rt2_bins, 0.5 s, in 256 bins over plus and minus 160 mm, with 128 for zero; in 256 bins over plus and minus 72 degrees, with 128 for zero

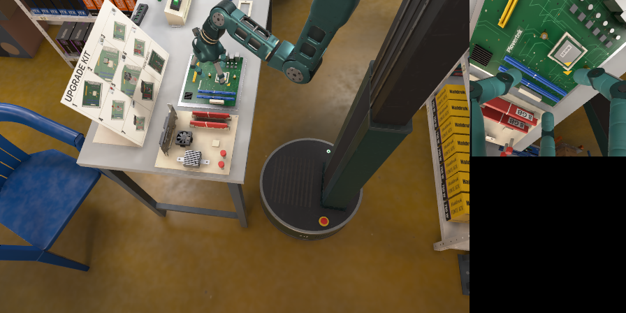R 429 -95 86, -6 6 -100, -99 -16 5, 74, tips 0 -45 152, 39 23 152, -39 23 152. Base. Camera 158 593 968, 15 -39 -91, -98 -18 -9

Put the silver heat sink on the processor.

0 133 186 134 130 161 144 127 128 128 128 128 128 128 128 128 128 128 128 128
